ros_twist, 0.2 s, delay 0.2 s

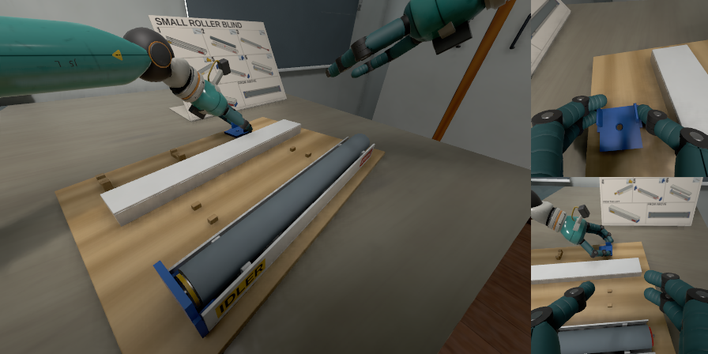R 515 -224 174, 68 46 -57, 57 -82 1, 58, tips 0 -38 145, 12 37 146, -12 37 146. L 683 -59 36, 46 -61 -65, -86 -49 -15, 39, tips 0 28 145, 12 -22 145, -12 -32 146. Base. Head -12 35. Camera 186 -18 209, 80 -17 -57, -21 -98 0

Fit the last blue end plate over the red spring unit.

right_twist: {linear: {x: -0.003, y: 0.011, z: 0.005}, angular: {x: 0.00, y: 0.00, z: 0.04}}
right_gripper: {position: 0.062}
right_thumb: {thumb_x: 0.000, thumb_y: -0.014, thumb_z: 0.000}
right_index: {index_x: 0.000, index_y: 0.018, index_z: 0.001}
right_middle: {middle_x: 0.000, middle_y: 0.014, middle_z: 0.000}
left_twist: {linear: {x: 0.000, y: 0.000, z: 0.010}, angular: {x: 0.00, y: 0.00, z: 0.00}}
left_gripper: {position: 0.022}
left_thumb: {thumb_x: 0.000, thumb_y: 0.000, thumb_z: 0.000}
left_index: {index_x: 0.000, index_y: 0.000, index_z: 0.000}
left_middle: {middle_x: 0.000, middle_y: 0.000, middle_z: 0.000}
cmd_vel: {linear: {x: 0.000, y: 0.000}, angular: {z: 0.00}}
head: {pan: 0.00, tilt: 0.00}
